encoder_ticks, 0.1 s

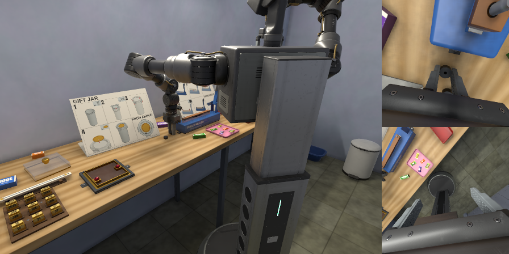R joints 143 26 -90 120 -84 53 -173, 353 -157 477, 0 0 -100, 0 -100 0, 110. L joints 91 47 -123 108 -59 -9 92, 450 352 17, 0 0 -100, -83 -56 0, 25. Torso joints 775. Base. Camera -757 459 563, 91 -17 -39, -18 -98 1
3678,2345,1019,3417,1096,2648,82,110,3081,2587,647,3281,1382,1940,3099,25,775,0,0,2048

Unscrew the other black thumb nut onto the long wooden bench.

3678,2345,1018,3417,1096,2648,82,110,3077,2586,646,3278,1384,1938,3097,0,775,0,0,2048
